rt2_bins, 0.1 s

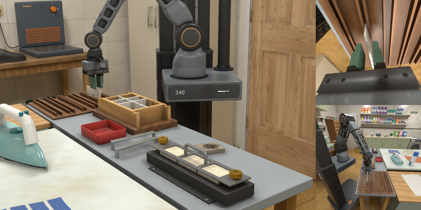R 66 -385 71, 0 0 -100, 54 -84 0, 20. Base. Camera 1791 -193 460, -96 3 -27, 4 100 -2

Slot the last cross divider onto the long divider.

0 128 128 125 128 128 128 202 128 128 128
